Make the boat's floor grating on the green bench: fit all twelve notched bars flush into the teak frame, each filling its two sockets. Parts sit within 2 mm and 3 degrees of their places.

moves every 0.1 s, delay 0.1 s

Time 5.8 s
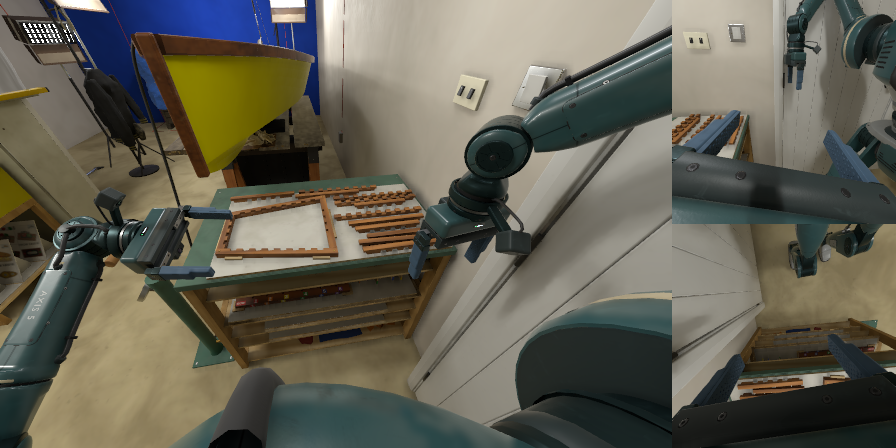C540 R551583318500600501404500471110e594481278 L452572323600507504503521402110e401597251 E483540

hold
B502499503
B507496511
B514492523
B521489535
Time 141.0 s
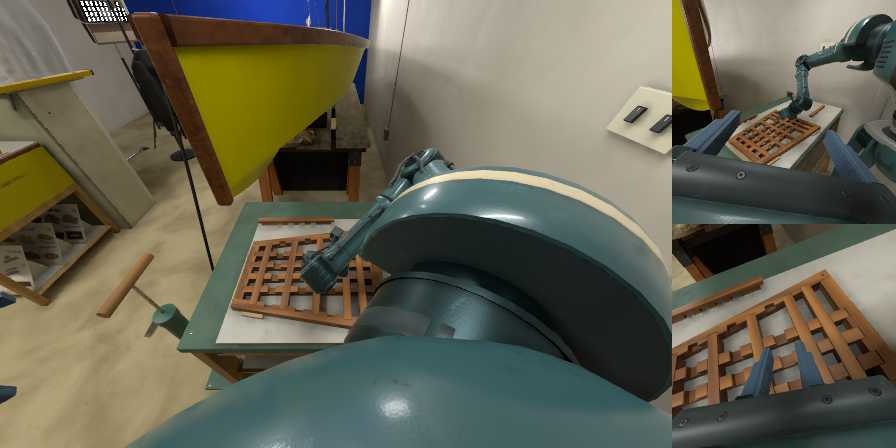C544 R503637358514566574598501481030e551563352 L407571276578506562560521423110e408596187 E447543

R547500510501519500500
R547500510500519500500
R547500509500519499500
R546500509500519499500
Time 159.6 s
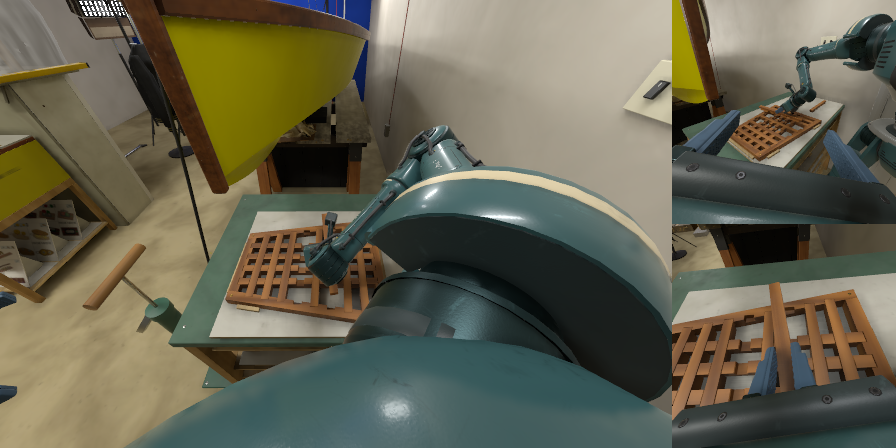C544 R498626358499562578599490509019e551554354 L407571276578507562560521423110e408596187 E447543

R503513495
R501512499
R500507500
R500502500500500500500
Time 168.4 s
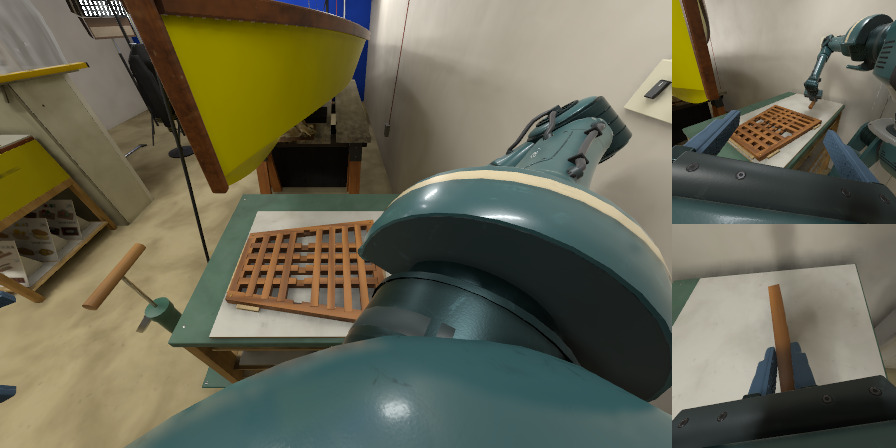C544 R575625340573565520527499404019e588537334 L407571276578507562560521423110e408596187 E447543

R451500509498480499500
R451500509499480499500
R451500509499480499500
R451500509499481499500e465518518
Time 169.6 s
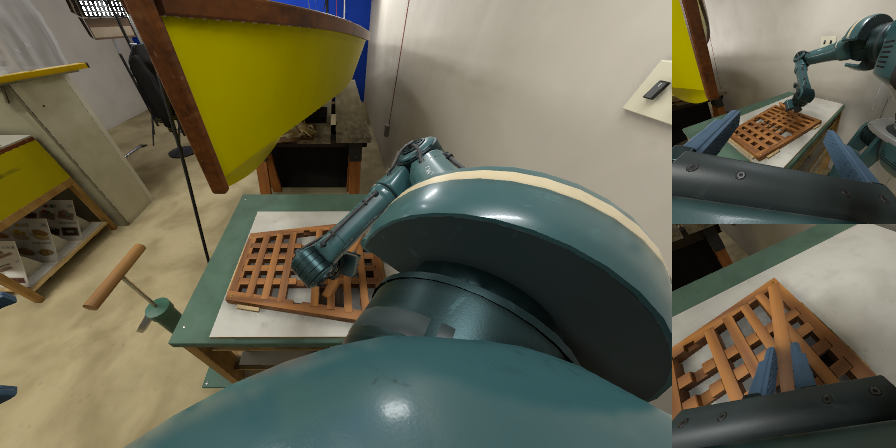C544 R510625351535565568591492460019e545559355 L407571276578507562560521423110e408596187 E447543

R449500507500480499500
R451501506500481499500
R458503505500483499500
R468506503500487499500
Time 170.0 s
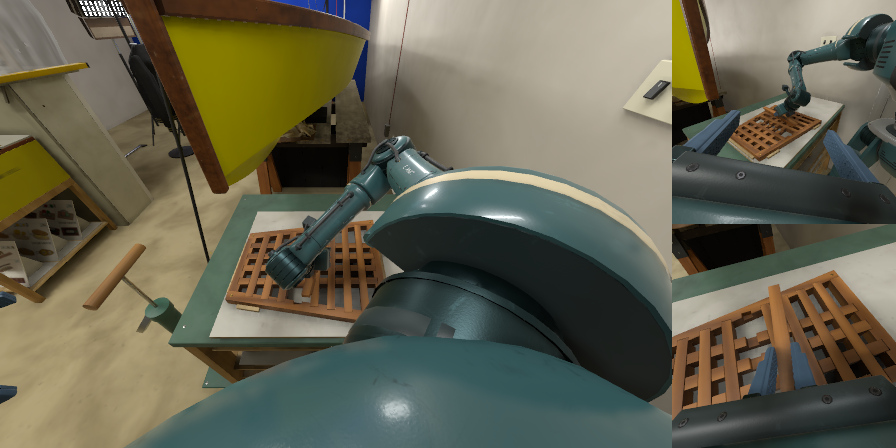C544 R488625354516565575599490488019e532559356 L407571276578507562560521423110e408596187 E447543

R482510502500493500500
R493513501
R499510500
hold
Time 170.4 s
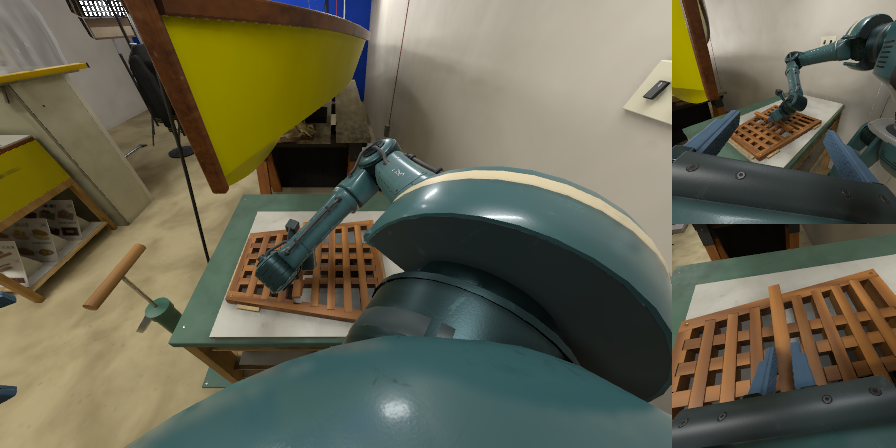C544 R478630355507564576599489500019e527561355 L407571276578507562560521423110e408596187 E447543

hold
R501500500
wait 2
R500502500
R500503501499500501500
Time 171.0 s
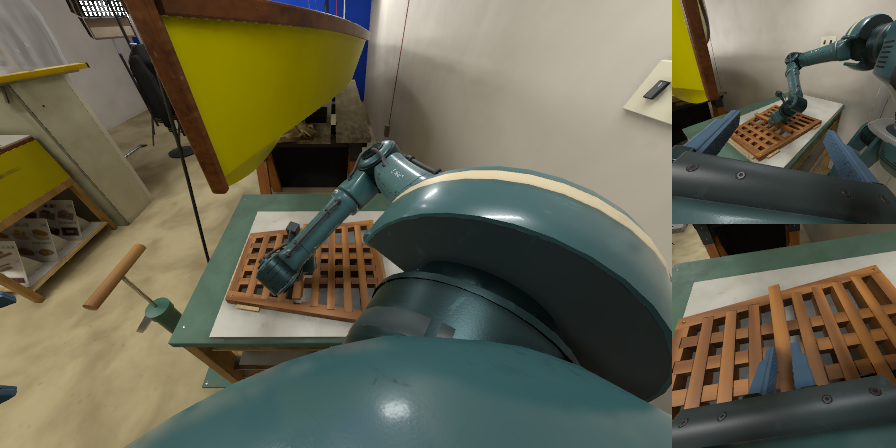C544 R479631355507565576599489500019e527561355 L407571276578507562560521423110e408596187 E447543

R500505501
R500505500
R500506499
R500507500
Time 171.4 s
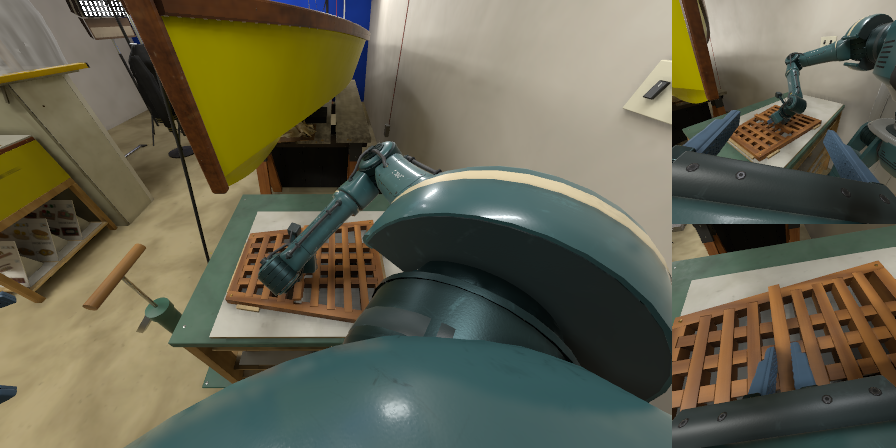C544 R479633355507565575599490500019e527562355 L407571276578507562560521423110e408596187 E447543

R500507500
R500505500
R500503500
R499502500
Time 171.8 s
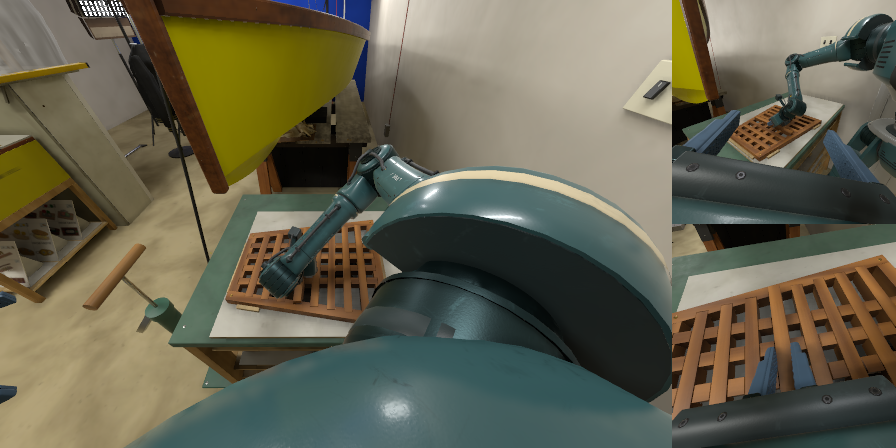C544 R479635355507565575599490500019e527563354 L407571276578507562560521423110e408596187 E447543

R499502500
R499502500
R499501500500500501500
R499502500500500502500
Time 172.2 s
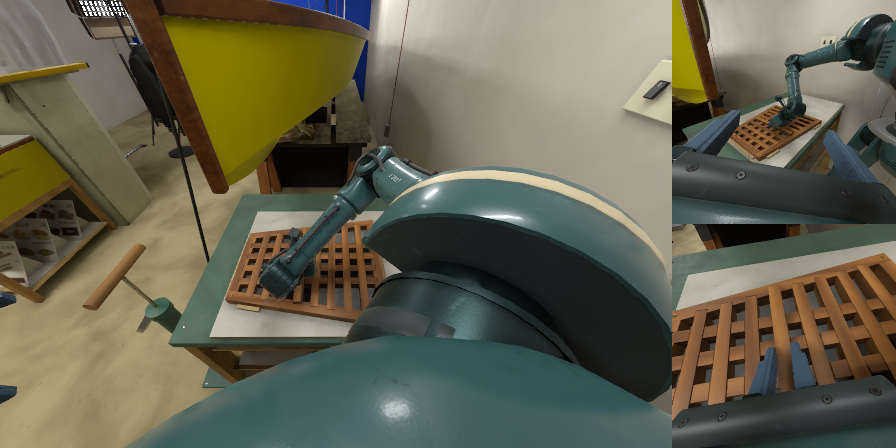C544 R478636355506565575599490500019e526563354 L407571276578507562560521423110e408596187 E447543

R500503500500500504500
R500504500500500506500
R500504500500500506500
R500504499500500505500e502500500
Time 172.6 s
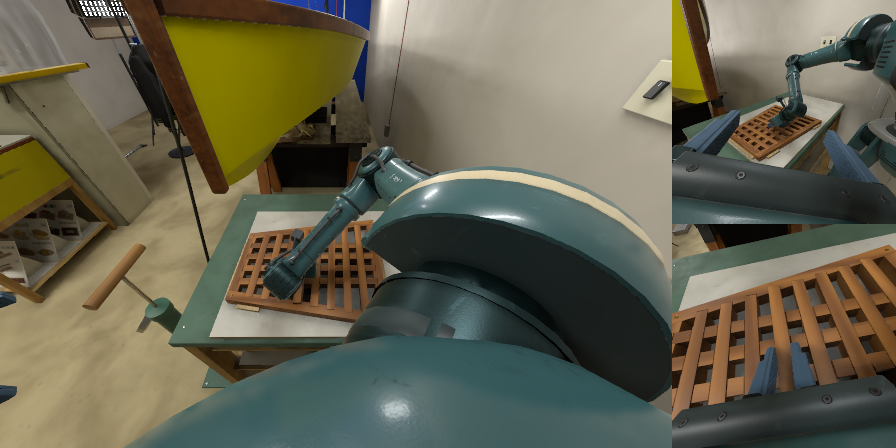C544 R478637355503566575600495500019e528564354 L407571276578507562560521423110e408596187 E447543

R500503500500500503500e500499500
R500501500
hold
hold
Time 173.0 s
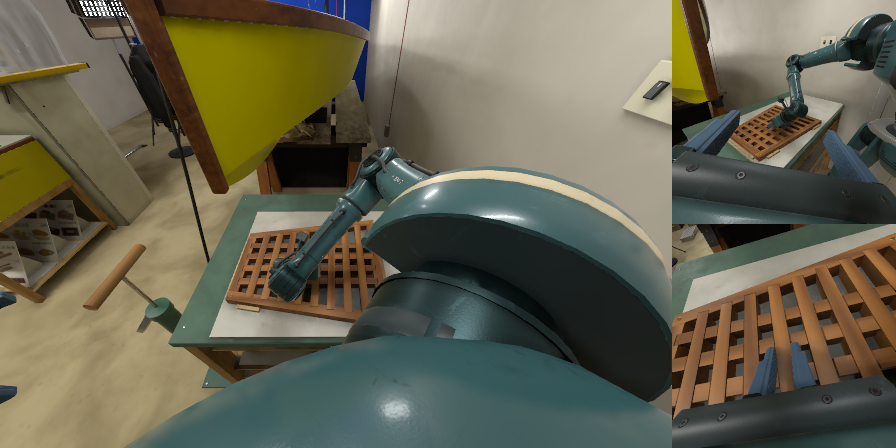C544 R478638355500565576600500500019e529564354 L407571276578507562560521423110e408596187 E447543

R500501500500500500510
R500501500500500500509
hold
hold
R501497500
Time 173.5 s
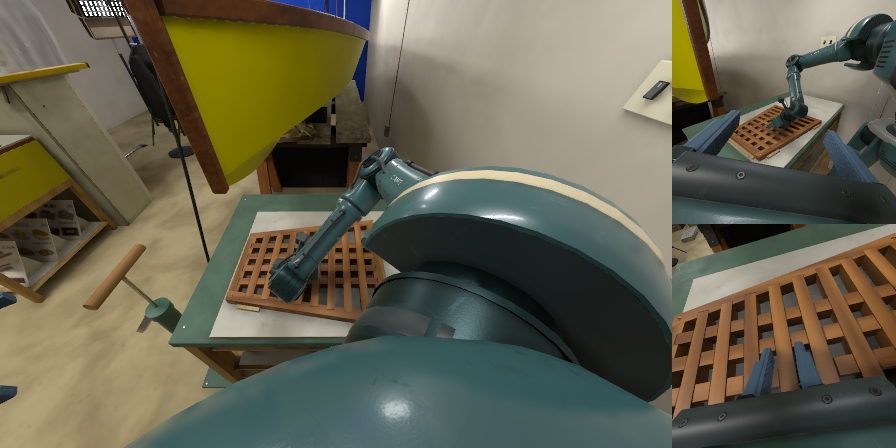C544 R478639355500565576600500500028e528564354 L407571276578507562560521423110e408596187 E447543

R501492500
R500482499
R500471498
R500464495500500500532
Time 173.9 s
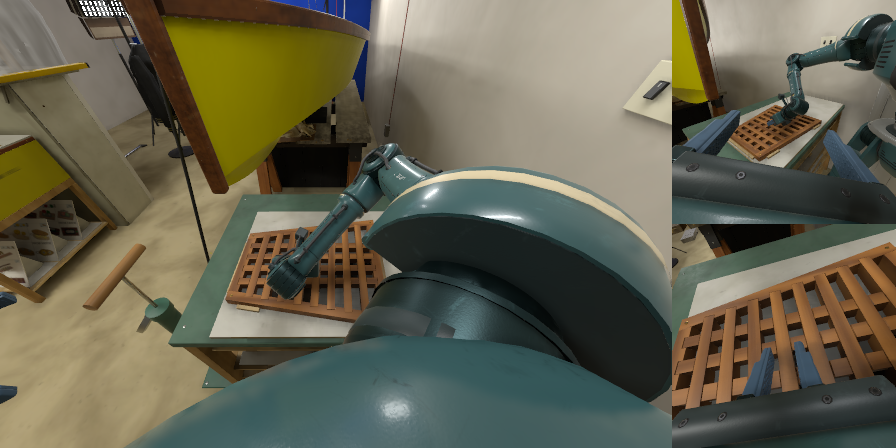C544 R479633355500565576600500500028e530562355 L407571276578507562560521423110e408596187 E447543

R500461490
R500461488500500500500
R500462487e497484503
R500468486e494489502
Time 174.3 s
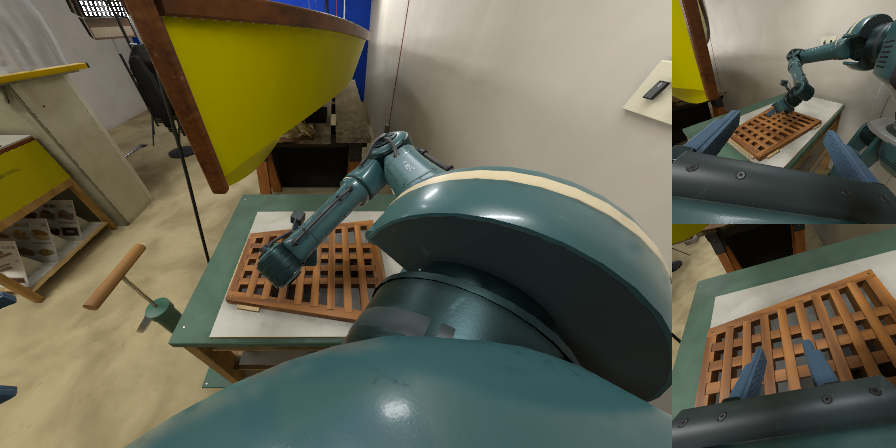C544 R478616351499566575600500501053e532556356 L407571276578506562560521423110e408596187 E447543

R500479485e491495501
R500490486e488497500
R500497486e482494499
R500500487e482494499
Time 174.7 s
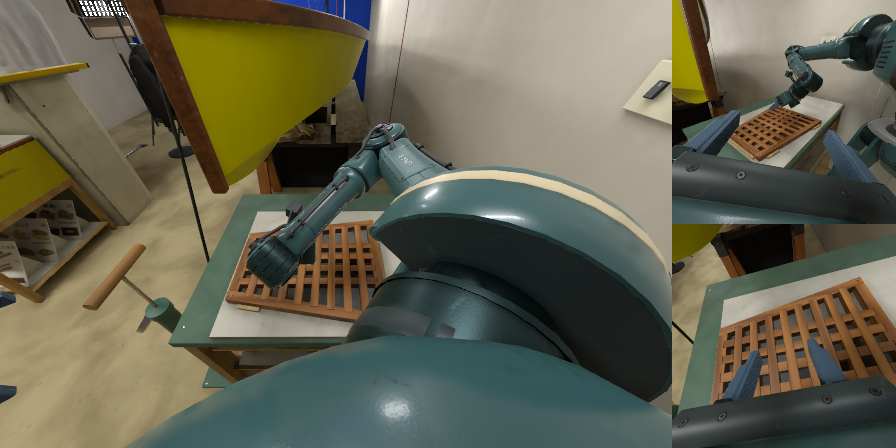C544 R478609344499566575600500500060e528553357 L407571276578506562560521423110e408596187 E447543

R500500490e484492499
R500500493e489492500
Re492493499
hold
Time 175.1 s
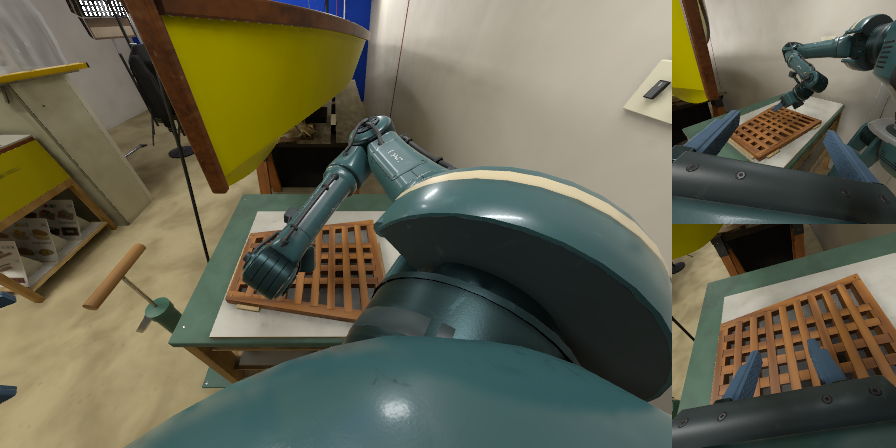C544 R478608340499565576600500500060e522550356 L407571276578507562560521423110e408596187 E447543

hold
hold
hold
hold
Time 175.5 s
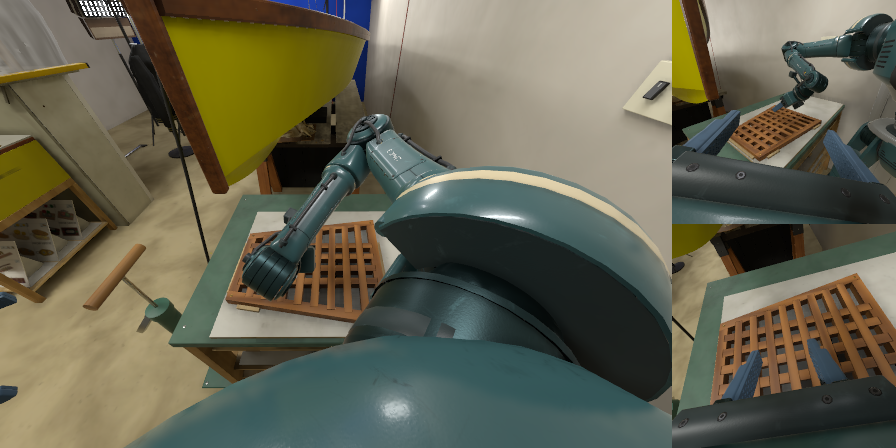C544 R478609340500565576600500500060e521549356 L407571276578507562560521423110e408596187 E447543

hold
hold
hold
hold
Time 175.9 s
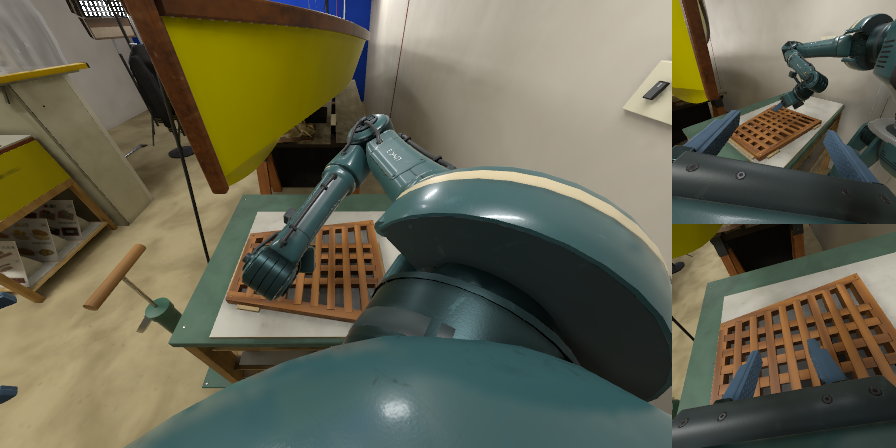C544 R478609340500565576600500500060e521549356 L407571276578507562560521423110e408596187 E447543

done
